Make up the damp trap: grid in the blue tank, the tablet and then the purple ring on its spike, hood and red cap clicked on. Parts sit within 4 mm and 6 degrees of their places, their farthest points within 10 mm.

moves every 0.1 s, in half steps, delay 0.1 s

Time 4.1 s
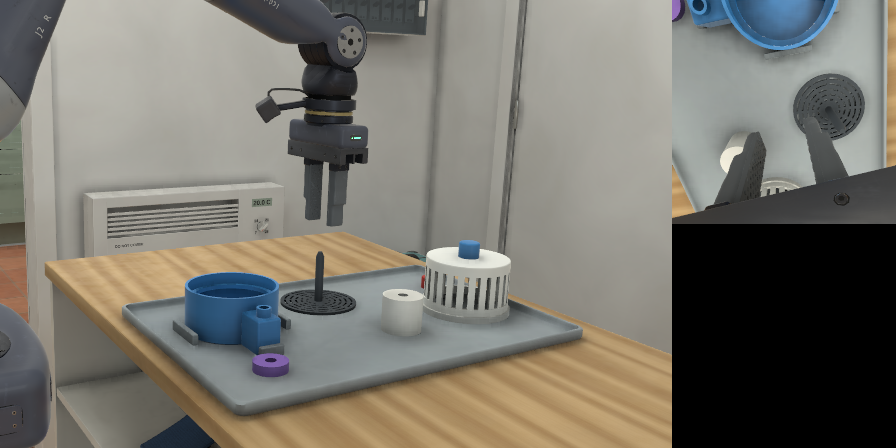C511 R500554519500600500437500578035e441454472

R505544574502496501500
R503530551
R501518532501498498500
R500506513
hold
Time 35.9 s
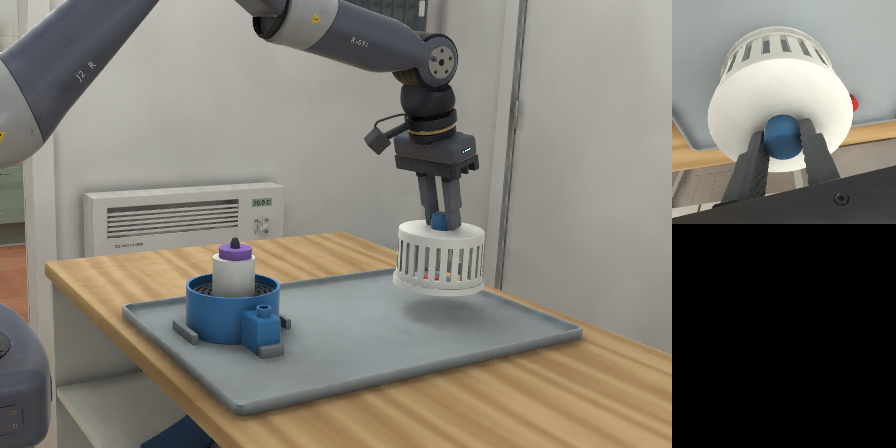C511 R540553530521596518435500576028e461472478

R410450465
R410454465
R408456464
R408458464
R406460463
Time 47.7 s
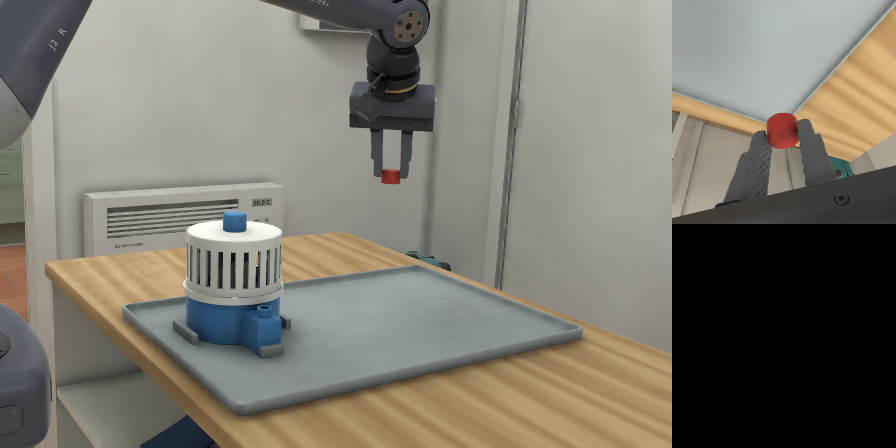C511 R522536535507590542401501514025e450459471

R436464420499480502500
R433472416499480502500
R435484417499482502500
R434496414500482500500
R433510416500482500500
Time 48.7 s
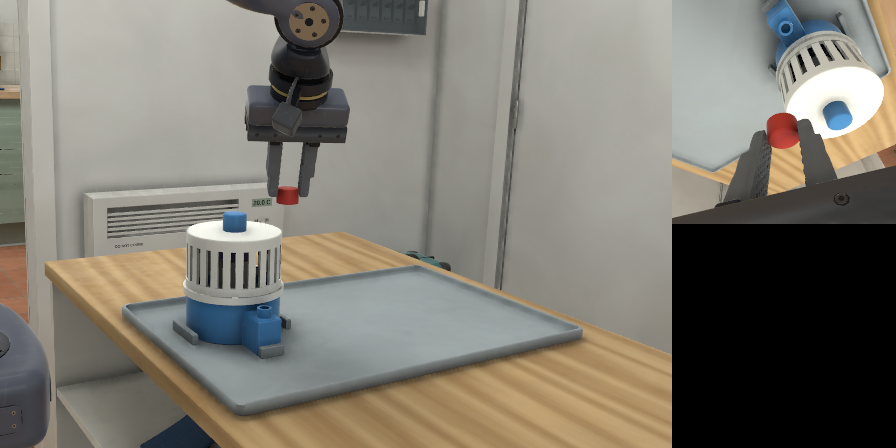C511 R488541492492590542402501479025e424443449

R478590473499484502500
R488586485497486501500
R494564490498492499500
R496538494501496498500
R499516497
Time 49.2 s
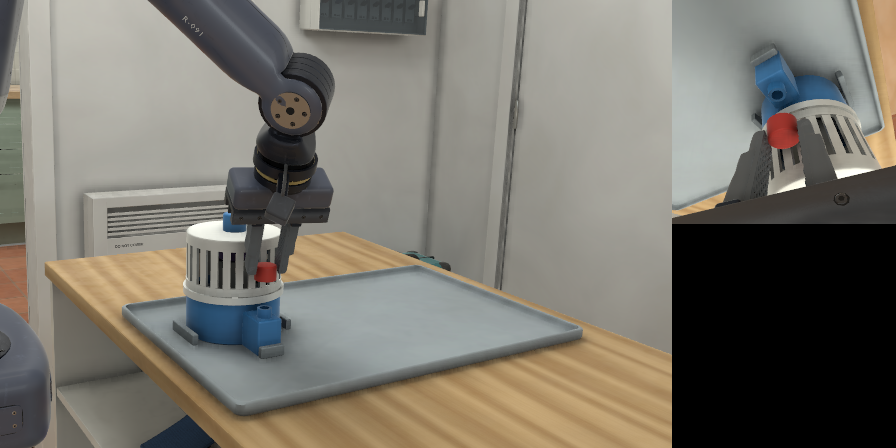C511 R484562487486591540406500467025e435447450

hold
hold
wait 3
R499500502
hold
hold
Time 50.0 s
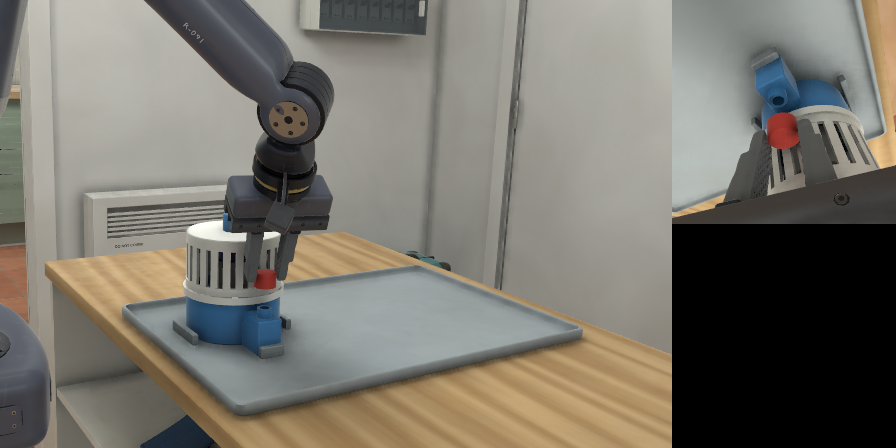C511 R484563487486591540406500467025e437447450

hold
R500510496
R500520496
R502524496
R501522498
R501522498
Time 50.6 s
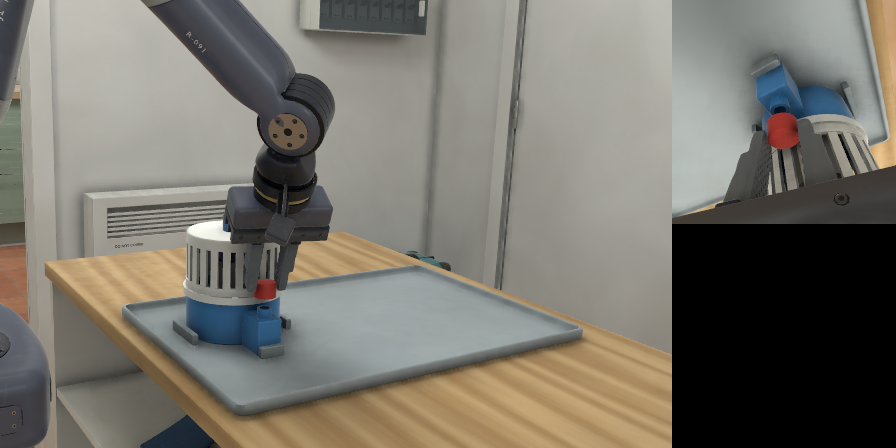C511 R484567486486591540406500467025e440449451

R498520499
R498518499
R500516500
R500508500
hold
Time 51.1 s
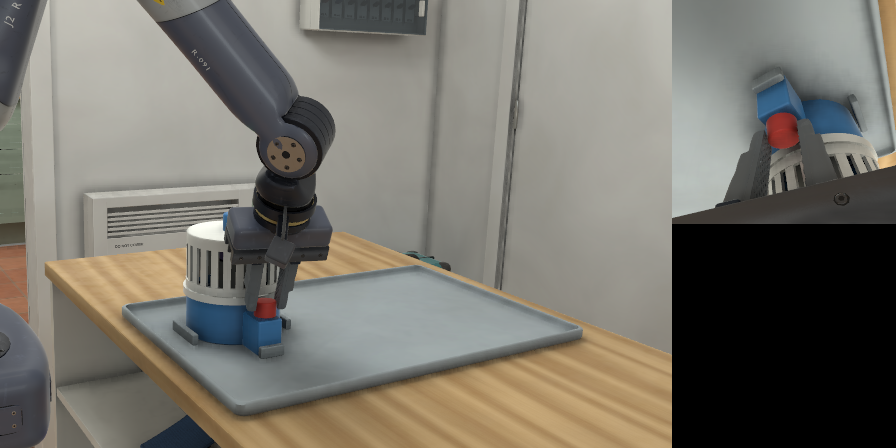C511 R484572486486591540406500467025e444451452

hold
R500508500
R500514500
R500518500
R500522500
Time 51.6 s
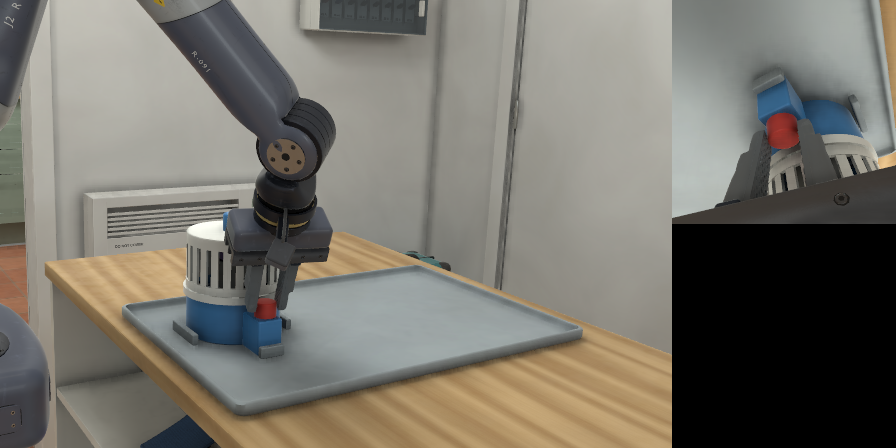C511 R484572486486590541406501467026e444451452

hold
hold
hold
R499508502
R499502502497500501510
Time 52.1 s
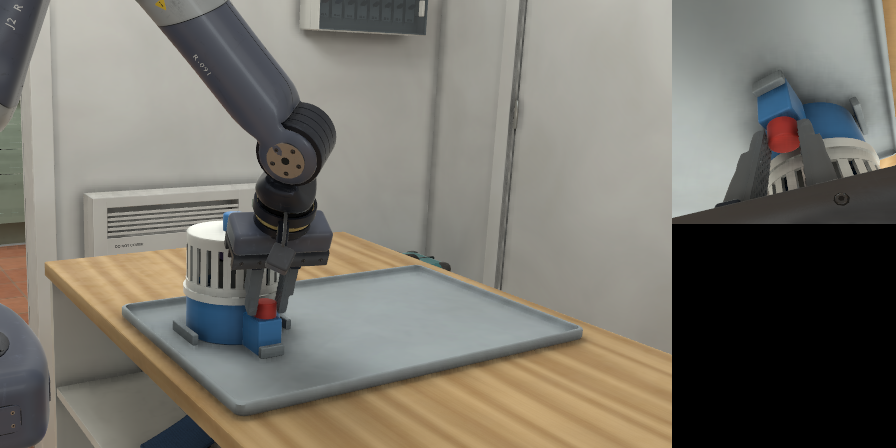C511 R484573486486590541406501467025e445451452

R497500501497500501509
hold
hold
R500498500
R499490502
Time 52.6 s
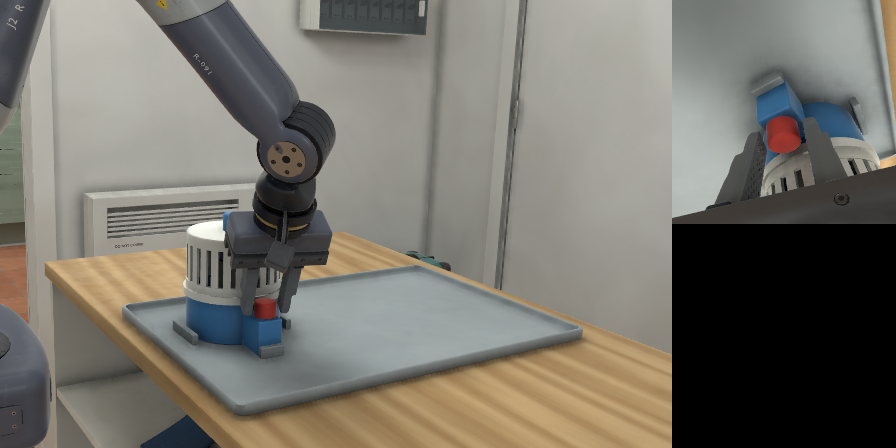C511 R484573486486591540406500467034e445451452

R498482504
R498478504
R498478504
R499486502
hold
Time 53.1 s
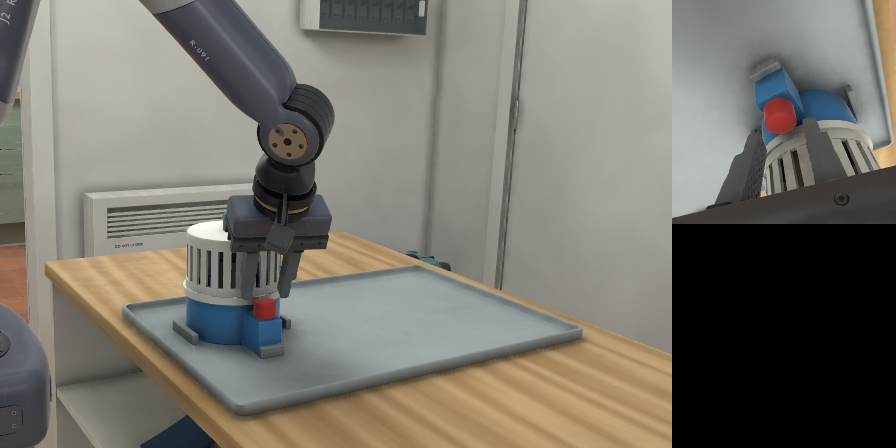C511 R484568487486591540406500467034e441449452

hold
R500500500500500500465
hold
hold
hold
hold
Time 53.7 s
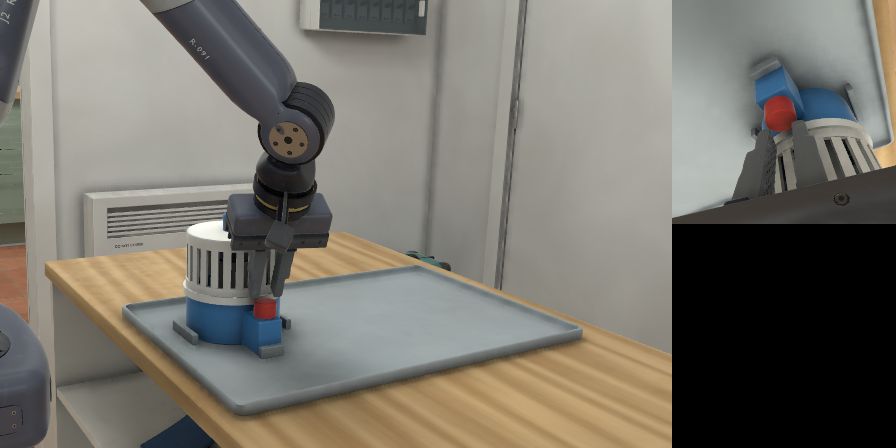C511 R484568487486591539406500467012e441449452

hold
hold
R498504499
R498510499
R498512499
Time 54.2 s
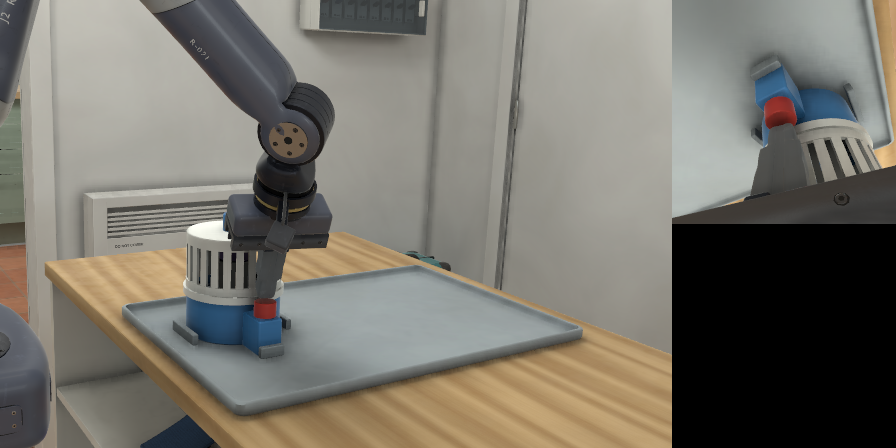C511 R484569487486591539406500467000e441449452

R499514497
R501518498
R500524500500500500500
R500528500
R500530500
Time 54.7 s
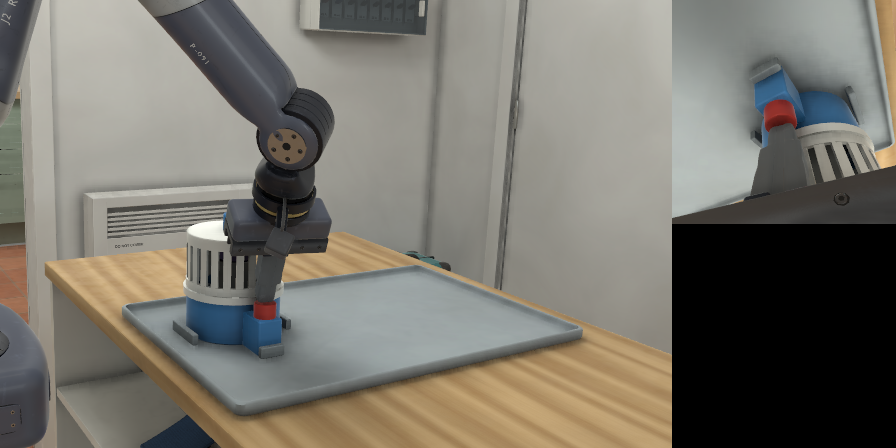C511 R484570487486590540406500467000e443450452

R500532500
hold
hold
R500522500
R500512500
R500502500
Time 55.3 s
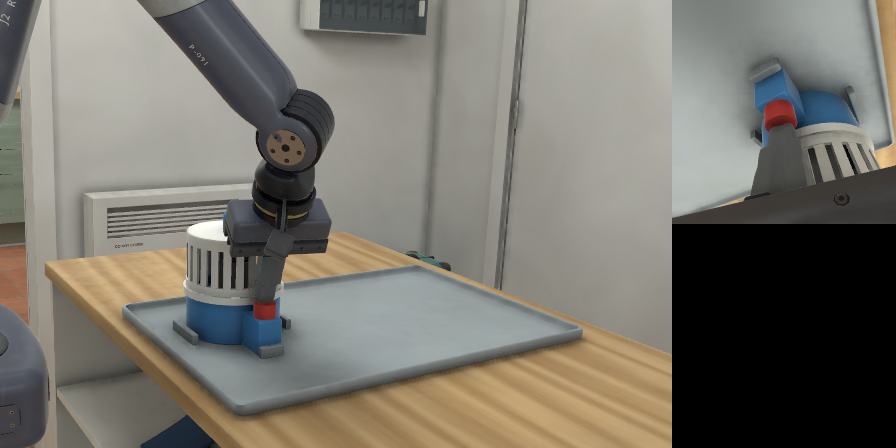C511 R484570487486590541406500467000e443450452

R500492500498500499537
hold
hold
R498498499
hold
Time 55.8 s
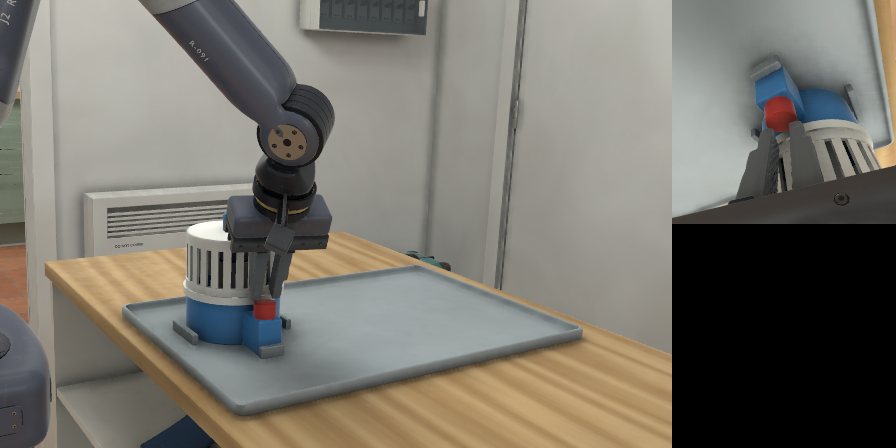C511 R484569487486591540406500467017e441449452

hold
hold
hold
R501502498
R502508496
R501516494
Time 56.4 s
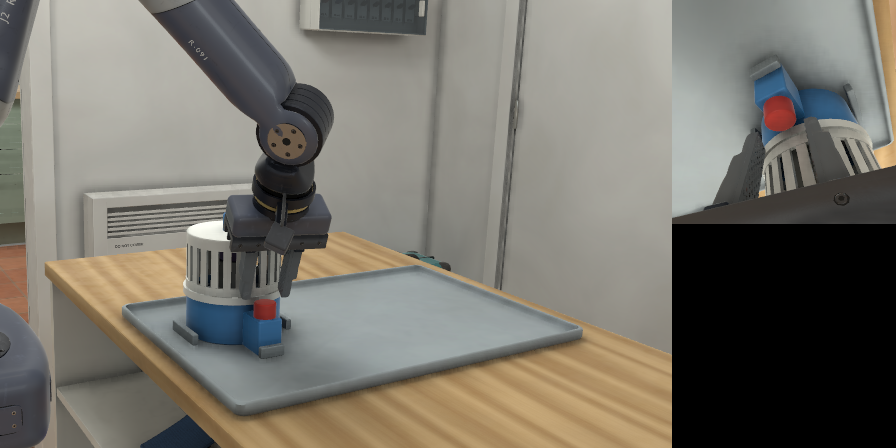C511 R484569487486591540406500467037e441449452

R501520494
R501520494
R500512496
hold
hold
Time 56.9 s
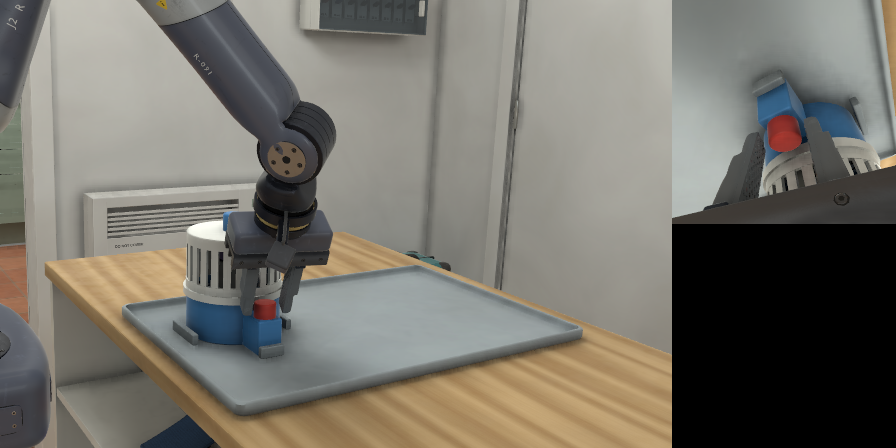C511 R484573486486591540406500467037e445451452

R498500499500500500463
hold
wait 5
R500498500
R500496500
R500492500
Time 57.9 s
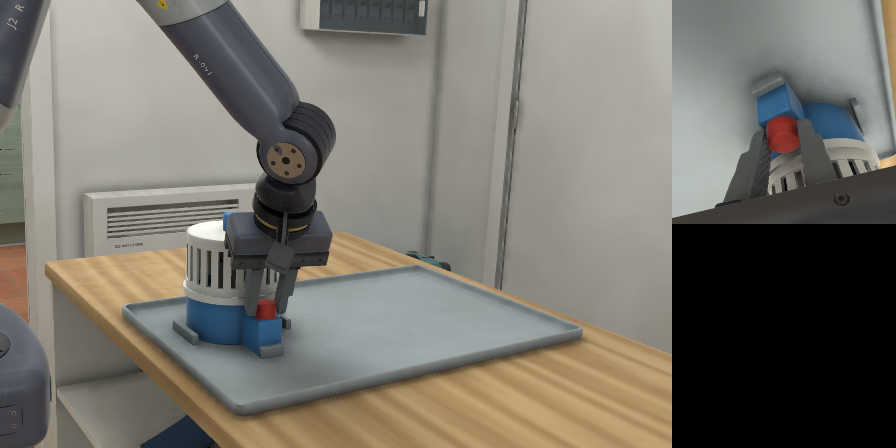C511 R484573486486591540406500467025e445451452

R500492500
hold
hold
R501500498
R501504498500500500517
hold
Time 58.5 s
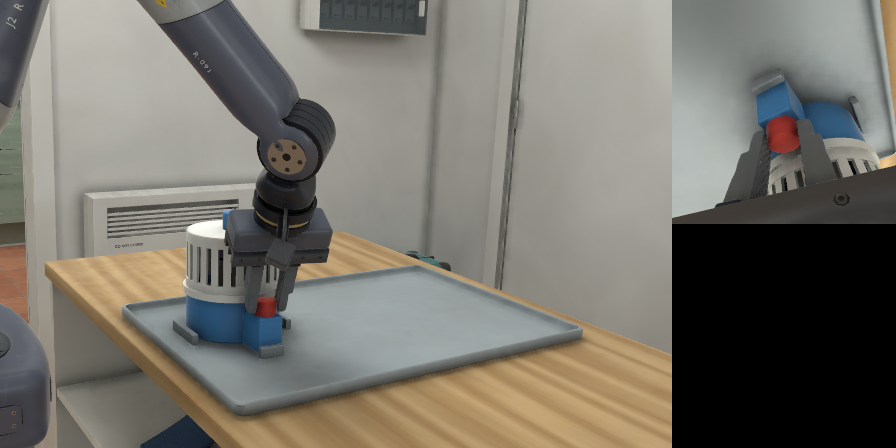C511 R484573486486591540406500466025e444451452

R498502499
hold
hold
hold
R501486494
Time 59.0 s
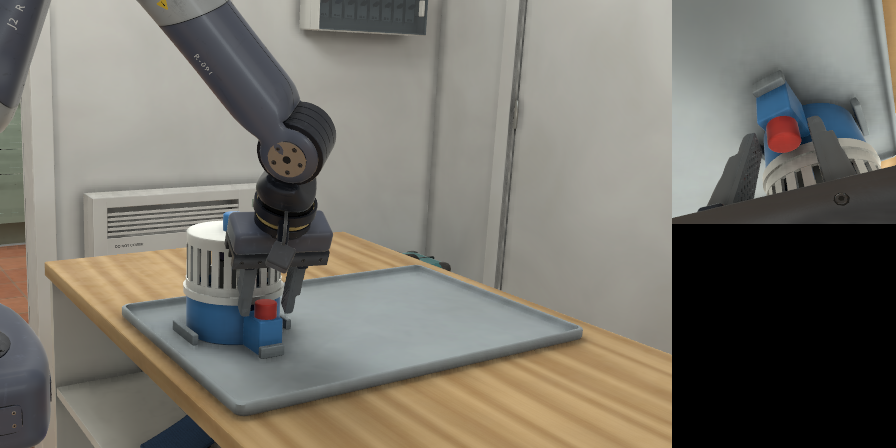C511 R484573486486591540406500466042e445451452

R504468484500500500527
R509442473
R513420466
R512410459
R512412459
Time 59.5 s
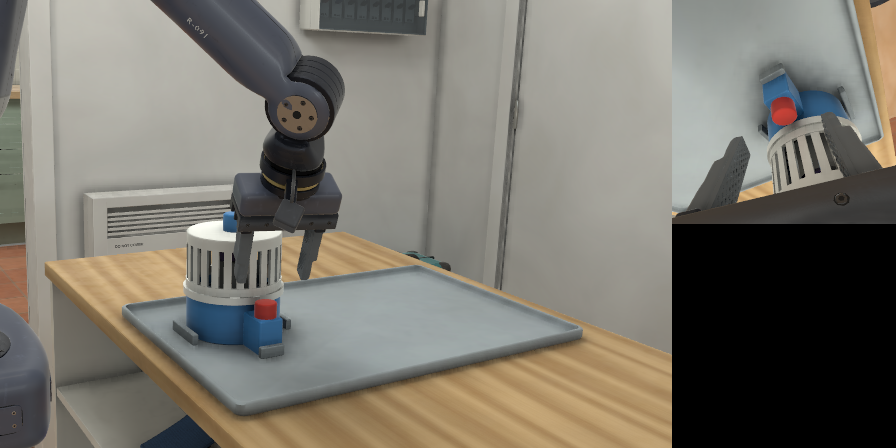C511 R486559480486591540406500467069e437447448

R510434471
R506460483
R502482492
hold
hold
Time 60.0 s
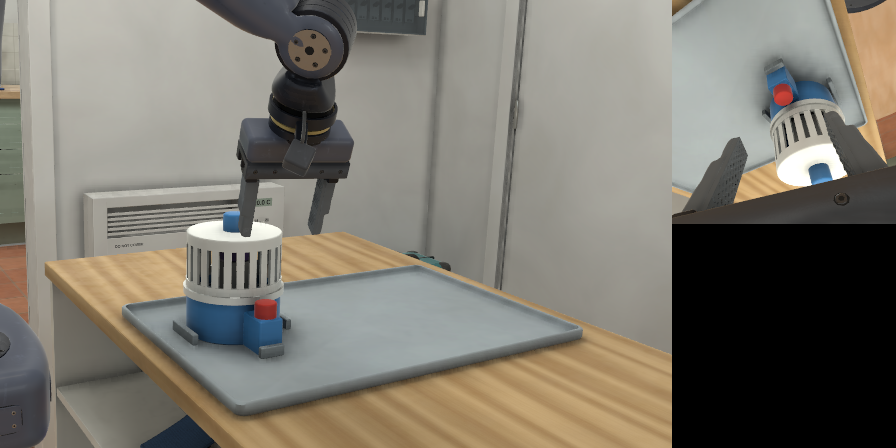C511 R488546474486591539406500467069e428444445

R500500500
hold
hold
hold
hold
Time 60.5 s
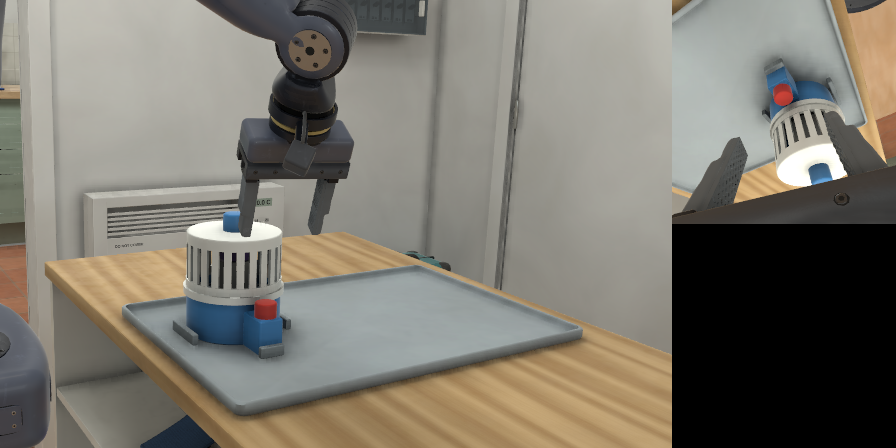C511 R488546474486591539406500466069e428444445

hold
hold
hold
hold
hold
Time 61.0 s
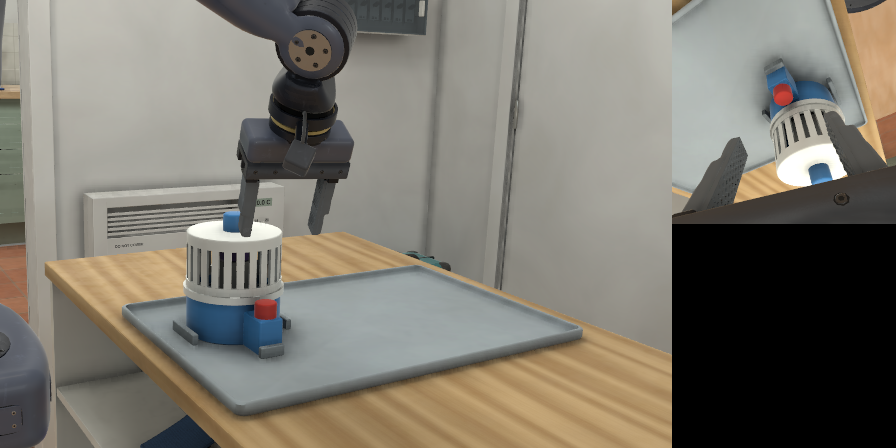C511 R488546474486591539406500466069e428444445

done
